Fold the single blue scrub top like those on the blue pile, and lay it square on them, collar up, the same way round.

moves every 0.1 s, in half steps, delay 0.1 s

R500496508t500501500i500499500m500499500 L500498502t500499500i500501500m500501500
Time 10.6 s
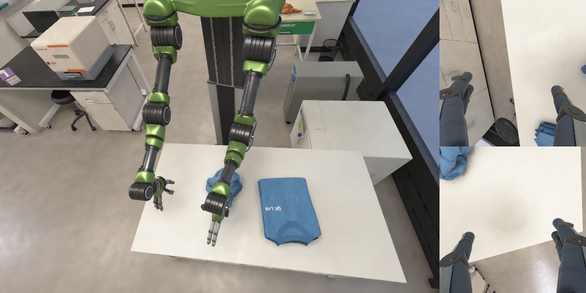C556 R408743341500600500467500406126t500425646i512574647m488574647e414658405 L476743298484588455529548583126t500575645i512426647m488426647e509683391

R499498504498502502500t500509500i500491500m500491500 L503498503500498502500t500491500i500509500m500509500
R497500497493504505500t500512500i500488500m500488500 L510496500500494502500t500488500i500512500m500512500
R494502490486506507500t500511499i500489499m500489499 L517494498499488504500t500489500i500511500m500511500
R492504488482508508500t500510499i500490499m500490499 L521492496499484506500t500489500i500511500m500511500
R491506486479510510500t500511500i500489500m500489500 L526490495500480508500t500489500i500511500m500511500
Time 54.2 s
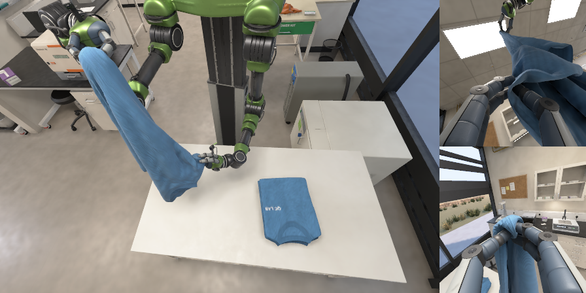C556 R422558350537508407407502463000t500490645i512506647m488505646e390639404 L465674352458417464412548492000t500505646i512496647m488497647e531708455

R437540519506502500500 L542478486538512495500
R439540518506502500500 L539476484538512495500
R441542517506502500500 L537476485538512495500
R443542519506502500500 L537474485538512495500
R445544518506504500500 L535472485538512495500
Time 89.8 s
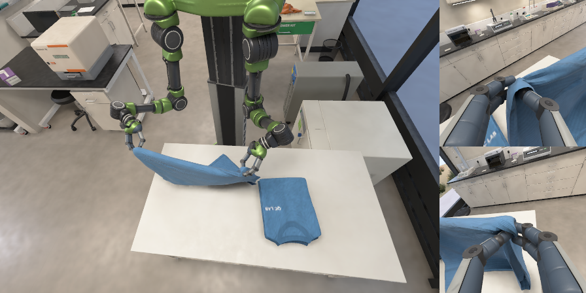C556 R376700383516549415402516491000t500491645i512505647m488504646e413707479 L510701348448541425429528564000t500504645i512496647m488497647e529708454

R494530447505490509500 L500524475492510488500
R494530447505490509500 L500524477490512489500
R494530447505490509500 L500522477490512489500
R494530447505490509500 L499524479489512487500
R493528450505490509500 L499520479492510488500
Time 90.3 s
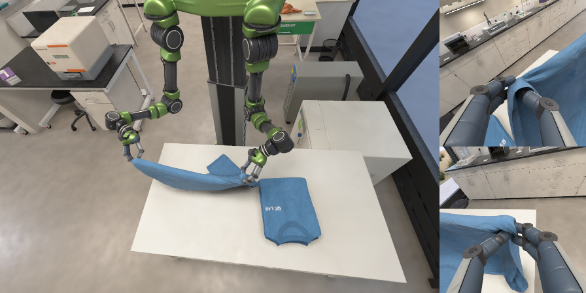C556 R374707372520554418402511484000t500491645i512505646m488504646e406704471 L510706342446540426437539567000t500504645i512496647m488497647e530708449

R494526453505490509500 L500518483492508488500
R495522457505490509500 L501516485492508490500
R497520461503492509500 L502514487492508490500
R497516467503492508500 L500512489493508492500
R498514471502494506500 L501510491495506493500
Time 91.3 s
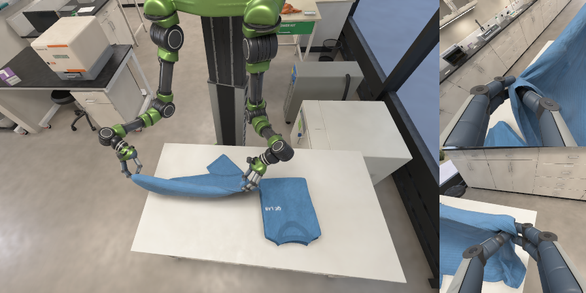C556 R373716356523560424404502473000t500491645i512505646m488504646e399699458 L510713336443540428450552569000t500504645i512496647m488497647e531708444

hold
hold
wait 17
R501492510499500498500 L502492506503500501500
R502486516 L503484509504498505500
R502480525499502496500 L503476514507494508500
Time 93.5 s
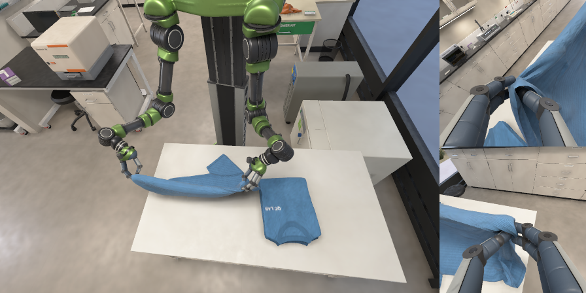C556 R373716356523561424404503473000t500491645i512505646m488504646e399699458 L510712336443540429450551570000t500504645i512496647m488497647e531708444

R502476529499504496500 L502472518508492512500
R504474537499506496500 L502468523509490514500
R504470541496508495500 L503464527510488516500
R506468547496508495500 L504460528511486519500
R505464549495510493500 L503454533514484521500
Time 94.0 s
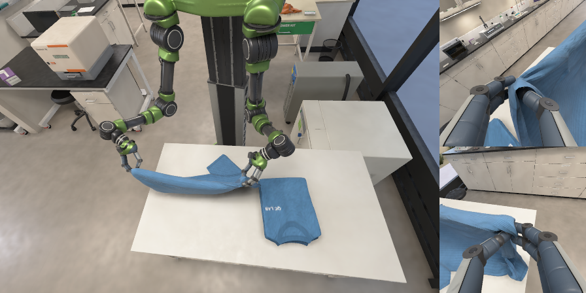C556 R373711362521559422403505477000t500491645i512505646m488504646e401701462 L510706340444540427441542569000t500504645i512496647m488497647e531708446

R505462556495512491500 L503448537517484524500
R506460559494512489500 L502444542519484525500
R505458562494512489500 L503442544520486527500
R506458564494512489500 L502442546520486527500
R506460564494512489500 L502440548523486528500
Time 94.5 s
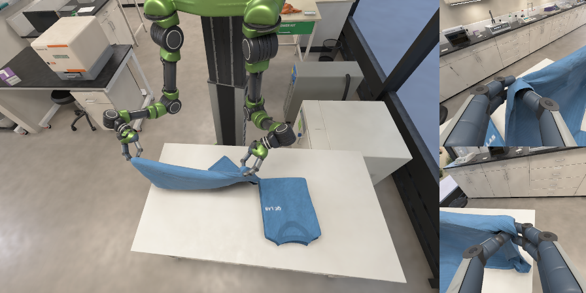C556 R374703374518555419402511485000t500491645i512505646m488504646e406704470 L510695348446540426427522565000t500504645i512496647m488498647e530708450

R508460565496512489500 L503440550523488528500
R506460566497514491500 L504440552521492529500
R506462566499514490500 L504440552516496528500
R506462566499514490500 L505440556511500530500
R506462566498514488500 L504440558508502529500
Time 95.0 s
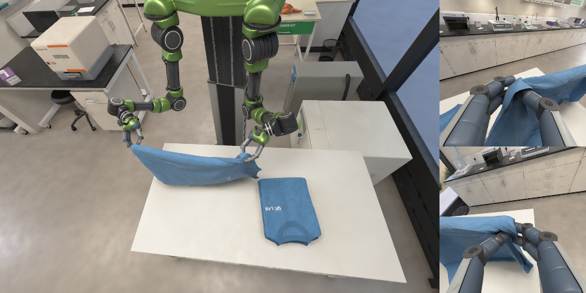C556 R375695387514552416402517495000t500491645i512505646m488504646e412706478 L511683358443540428421497561000t500504645i512496647m488498647e528708454

R506464566496514489500 L502440561506502530500
R506464566496514489500 L501440561506504528500
R508466563497514491500 L501442561504506530500
R506468559499514490500 L502446561502510531500
R507472555499512490500 L503452556502512531500
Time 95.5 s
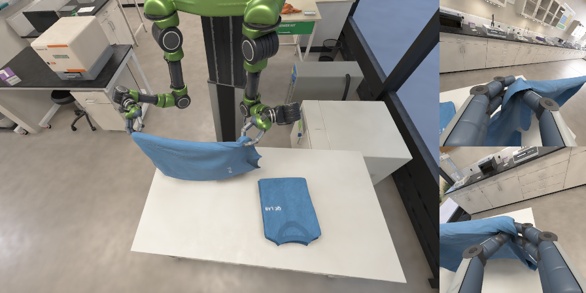C556 R376687401509549413403525504000t500491645i512505646m488504646e419708485 L511670371434530432425478563000t500504645i512496647m488498647e526708458

R505476549499512490500 L504456552502514531500
R505478545497510492500 L502460546501514527500
R504480541498510494500 L502466542500514525500
R504484535498508494500 L502470535499512522500
R502486529498508494500 L502476531500510517500
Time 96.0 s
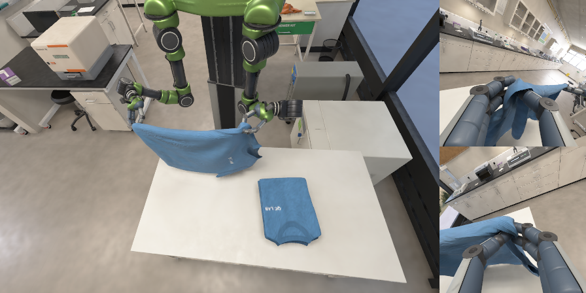C556 R377682410505548412406531512000t500491645i512505646m488504646e424708488 L511661381423516439438463569000t500504645i512496647m488498647e523707460

R502492518 L501484521500506511500
R501494510
L501496504499502503500
hold
hold
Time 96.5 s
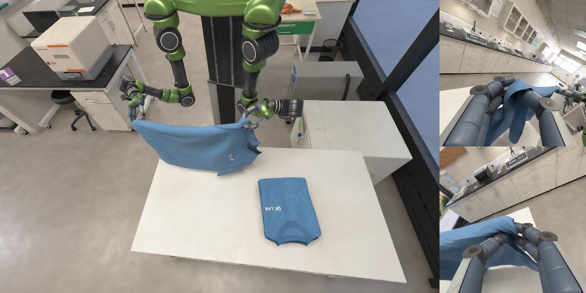C556 R377681413503547412407533514000t500491645i512505646m488504646e426708489 L511659384420511442443459571000t500504645i512496647m488498647e522707461

hold
hold
hold
hold
hold
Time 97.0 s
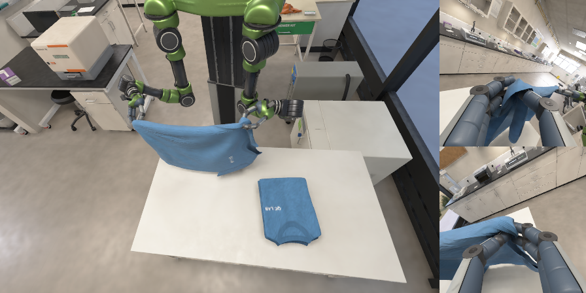C556 R377681413503547412407533514000t500491645i512505646m488504646e426708489 L511659384419511442443459571000t500504645i512496647m488498647e522707461

hold
hold
hold
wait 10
R499502498503498501500 L499506498501498496500
R497508492503494503500 L497514491500498494500
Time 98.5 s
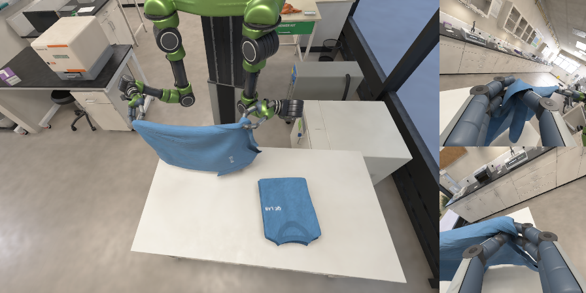C556 R377681413503547412407533514000t500491645i512505646m488504646e426708489 L511659384419511442443459571000t500504645i512496647m488498647e522707461

R495512487 L495522485499494490500
R494516483499496503500 L493528479500492489500
R495518479499498504500 L491532475500490487500
R494520477499496504500 L493536473498490484500
R493522473502494506500 L491540469497492480500
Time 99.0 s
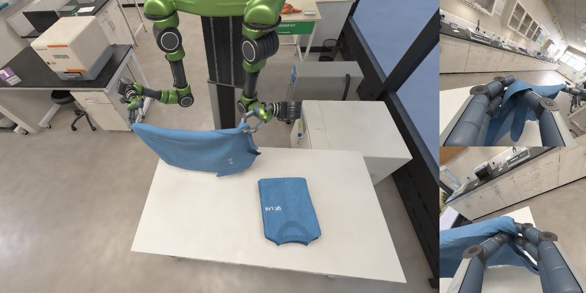C556 R376684410505548413406531512000t500491645i512505646m488504646e424708488 L509663380423516439437463569000t500504645i512496647m488498647e522707462

R491524467501494508500 L492544465496492476500
R489528462501492510500 L490550459494492472500
R488530455501492510500 L490554453494494470500
R487532452504490511500 L489556451492496471500
R486532450504490511500 L491556450492498471500
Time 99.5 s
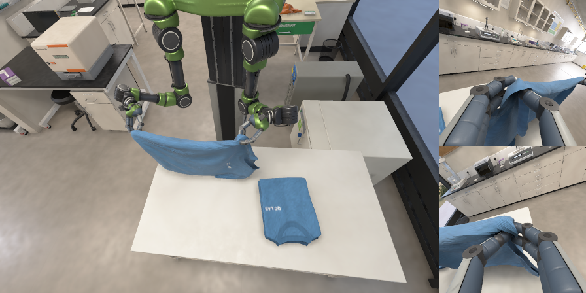C556 R374690402507549413403525507000t500491645i512505646m488504646e421708486 L507674372430527434428477566000t500504645i512496647m488498647e524707462

R488532447504488511500 L493556450490500472500
R487530445503488509500 L493556450488502472500
R488530443505488507500 L495556449488502472500
R489530438505488507500 L496556446488504472500
R490530436505486507500 L498554446488504472500
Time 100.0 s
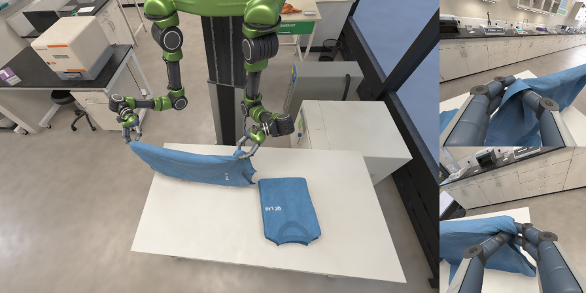C556 R371697390510553416402518499000t500491645i512505646m488504646e413707480 L505686360436535431426497567000t500504645i512496647m488498647e527708458

R491532433505486507500 L497552444488506472500
R491530433505486507500 L495550444486506473500
R494530434505488507500 L497548444484510474500
R494530434505488507500 L497546444482512474500
R494530436505488507500 L496544442482514474500
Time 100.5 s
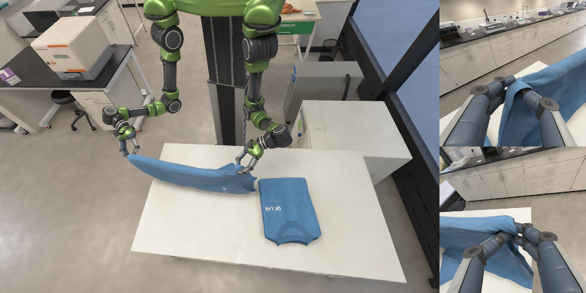C556 R369704376516556419401514490000t500491645i512505646m488504646e405704471 L504697348440540431431518570000t500504645i512496647m488497647e530708450

R494530436505486509500 L498544441481514477500
R494530436505486509500 L498542439481516477500
R495528438505486509500 L499540443484516478500
R497526444505486507500 L498536446486516477500
R497524450505488507500 L498532452486516479500
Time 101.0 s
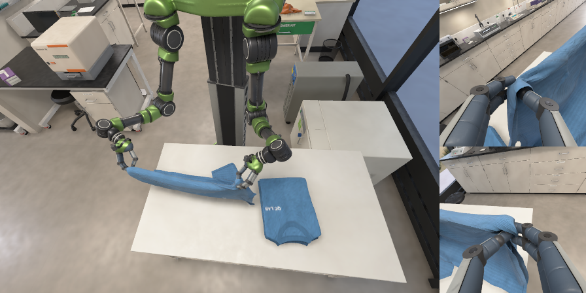C556 R368711362521560423402509481000t500491645i512505646m488504646e398700461 L503707335440541432444538573000t500504645i512496647m488497647e532707440

R498522454505488507500 L499526456487514481500
R499518460502490506500 L499522462490514484500
R500516464502490506500 L500518464491512486500
R498514471503492503500 L500516470493510487500
R500510475503494503500 L500512477494508489500
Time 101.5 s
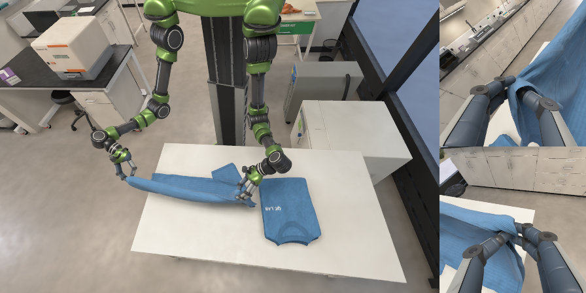C556 R367716352525563427404505472000t500491645i512505646m488504646e393695452 L503713325438544435457551575000t500504645i512496647m488497647e533705430

L499506485
R501502496501498502500 L500502494
L501500502499500498500
L501498504
hold
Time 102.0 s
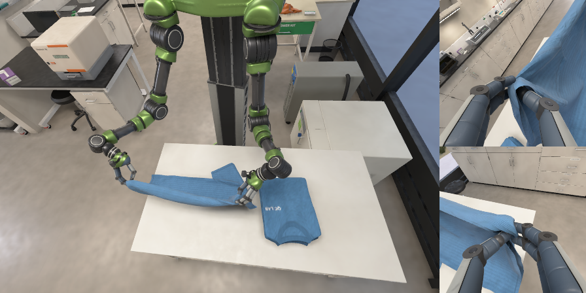C556 R367718348526565428405504470000t500491645i512505646m488504646e391692449 L502715322437545436462554575000t500504645i512496647m488497647e533704427

hold
hold
hold
R500498500
hold
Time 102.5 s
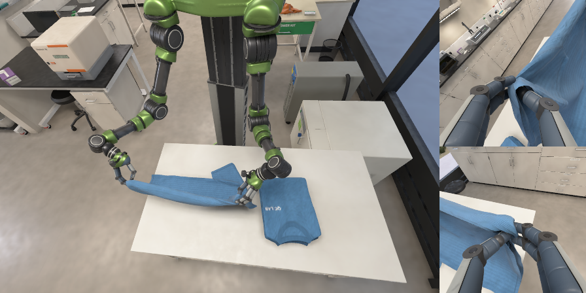C556 R367718348526565428405504470000t500491645i512505646m488504646e391692449 L502715322438545436463555575000t500504645i512496647m488497647e533705427

hold
hold
hold
R501498502
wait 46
L503500501
R501508502e499508496 L503508501e501508496
R501522502e499522496 L503524501e501524496
R501542502e499540496 L501542502e499540498
R501558502e499548498 L501558502e500550500
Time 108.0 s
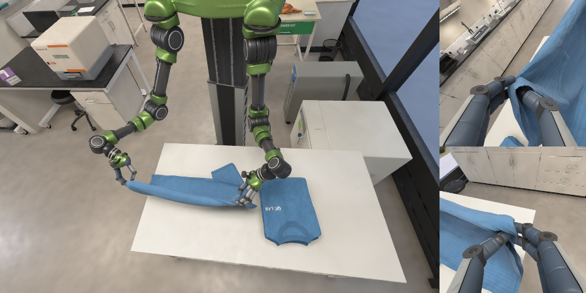C556 R367720348526565428405504470000t500491645i512505646m488504646e391693448 L503717322438545436463555575000t500504645i512496647m488497647e533706427

R501560502e499552498 L501560502e500552500
R501560502e499552498 L501558502e500552500
R501552502e499552498 L501552504e499552498
R501550504e499552498 L501550504e499552498
R501550504e499552498 L501550504e501552497
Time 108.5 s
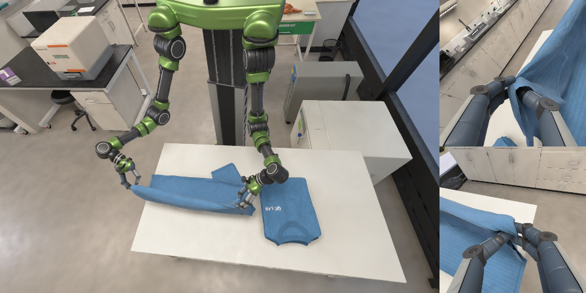C556 R367733348526565428405504470000t500491645i512505646m488504646e391704449 L503730322438545436463555575000t500504645i512496647m488497647e533717427

R501550504e499550496 L501550502e501552496
R501546502e497550497 L501546502e501552496
R501534502e496546495 L501534502e502548493
L501518502
R501504502
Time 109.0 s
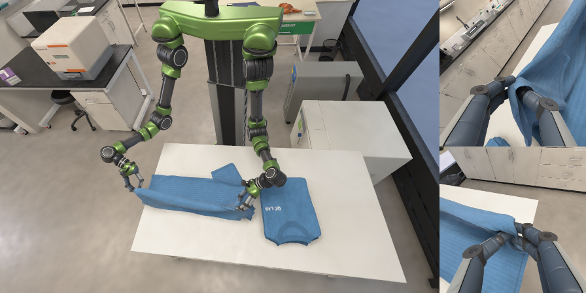C556 R367742348526565428405504470000t500491645i512505646m488504646e391715449 L503740322438545436462555575000t500504645i512496647m488497647e533728427

hold
hold
hold
hold
hold
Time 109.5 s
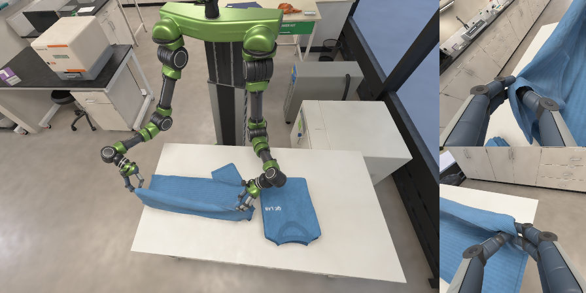C556 R367742348526565428405504470000t500491645i512505646m488504646e391717448 L503740322438545436462555575000t500504645i512496647m488497647e533729427

hold
hold
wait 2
B506502500
B518505500
B532508500
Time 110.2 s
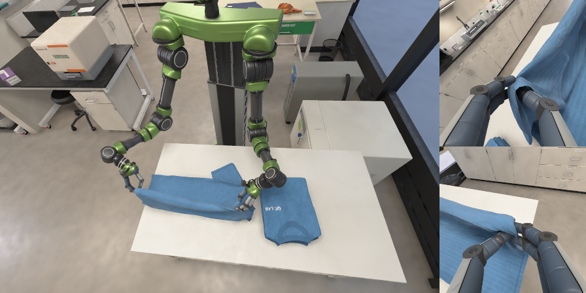C556 R367742348526564428405504470000t500491645i512505646m488504646e391717448 L503739321438545436462555575000t500504645i512496647m488497647e533729426

B541510500
B545511500
B544511500
B537510500
B525507500
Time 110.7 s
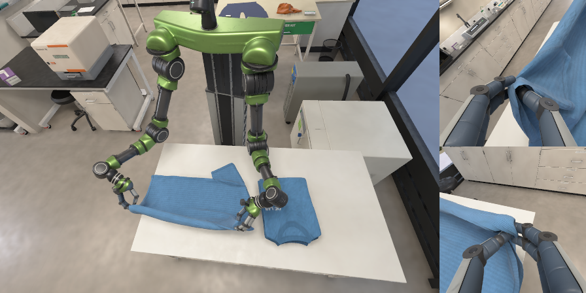C556 R364743324526565429405505470000t500491645i512505646m488504646e389717427 L500741298438546436463554575000t500504645i512496647m488497647e531729406

hold
hold
hold
hold
hold
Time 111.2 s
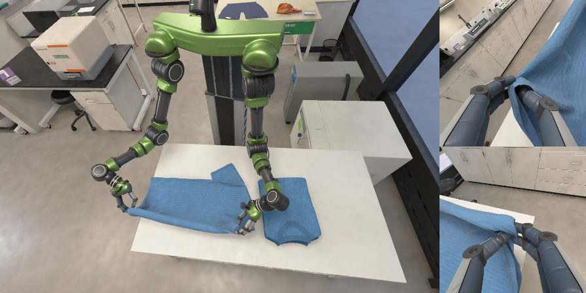C556 R365742322526564428405504470000t500491645i512505646m488504646e389717422 L500739296438545436462555575000t500504645i512496647m488497647e531730400

hold
hold
hold
hold
hold
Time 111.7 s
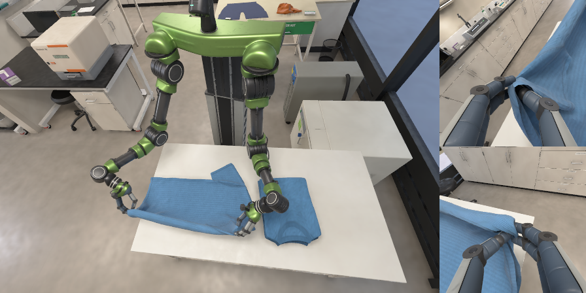C556 R364743321526565428405504470000t500491645i512505646m488504646e389717421 L500740294438545436463555575000t500504645i512496647m488497647e530729399

hold
hold
hold
hold
hold
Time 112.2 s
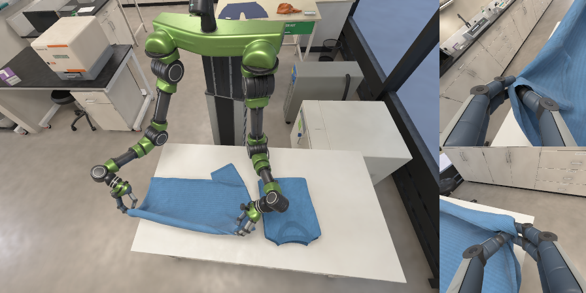C556 R364743321526565428405504470000t500491645i512505646m488504646e389717421 L500740294438545436463555575000t500504645i512496647m488497647e530729400

hold
hold
hold
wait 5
L501498504497502499500
R501498502499498503500 L502500506497504499500
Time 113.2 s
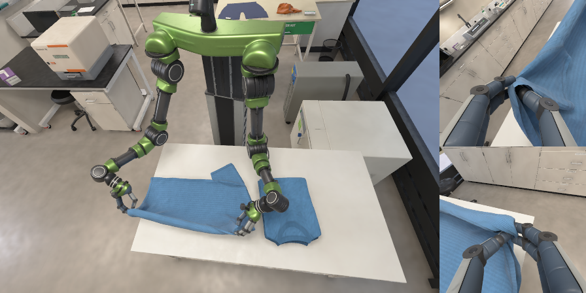C556 R364742321526565428405504470000t500491645i512505646m488504646e389717421 L500740295438545436463555575000t500504645i512496647m488497647e530729400

R501500502 L502500506495508498500
R501500502498498505500 L503502508495510498500
L503502508490510497500
R499500504498498505500 L503502509488508496500
R499500503496498506500 L501502510486508496500
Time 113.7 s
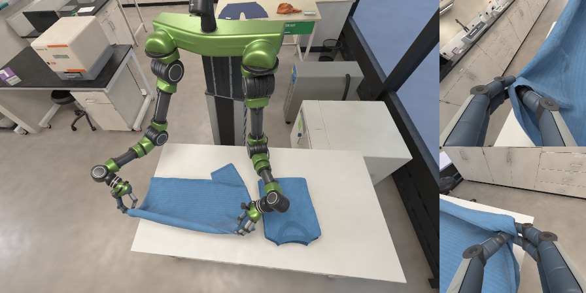C556 R364743321525565428405502469000t500492645i512505646m488504646e389717421 L500740296435544438467558575000t500504645i512496647m488497647e531729400

R499502503496496506500 L501502510486510496500
R501502502496496506500 L501502510487512494500
R501502502496496508500 L504504511487512494500
R501502502496496508500 L502504512485514493500
R499502503495496510500 L503504514483516493500
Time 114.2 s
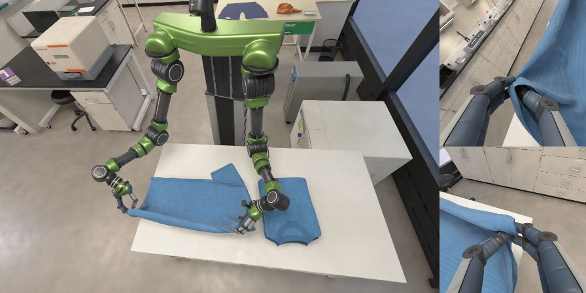C556 R364743321524564427406497466000t500492645i512505646m488504646e389717422 L500741297432540439475566571000t500504645i512497647m488497647e531730402

R499502503495496510500 L503504514482518491500
R499504503495496510500 L503504514482518491500
R499504503495494510500 L503504514482520491500
R501504502495494510500 L503504514482520491500
R501502502495494510500 L503504514481520490500
